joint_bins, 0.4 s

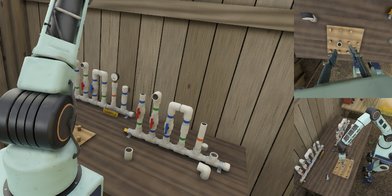R joints -22 34 32 97 -22 56 41, 386 357 191, -1 -2 -100, 36 -93 2, 48. Torso joints 394. Base. Camera -177 -302 564, 85 36 -37, 43 -89 12

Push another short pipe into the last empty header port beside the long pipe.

112 151 114 130 120 104 154 88 128 128 128 128
